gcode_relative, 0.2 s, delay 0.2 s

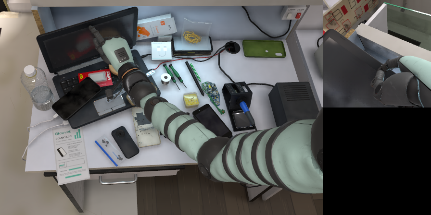R 561 340 170, 72 38 -59, 52 27 81, 0, tips 33 78 95, 27 113 120, 5 41 64, -11 37 59, -27 36 54. Base. Camera -125 262 1024, 47 -10 -88, -8 -99 7

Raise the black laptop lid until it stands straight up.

G91 G1 X3.3 Y1.1 Z0.5
